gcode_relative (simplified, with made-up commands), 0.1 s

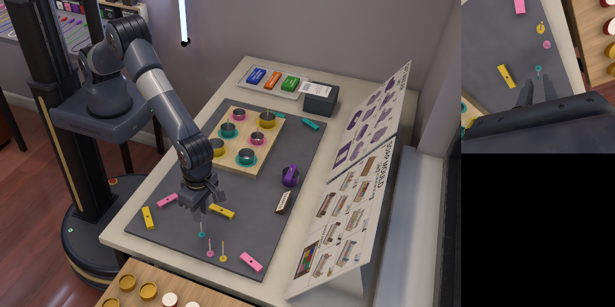R 565 -315 106, 0 0 -100, -17 -99 -1, 23. Base. Camera 915 -949 971, -29 69 -67, 92 38 0

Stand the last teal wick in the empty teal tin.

G91 G1 X-0.3 Y0.0 Z-0.4
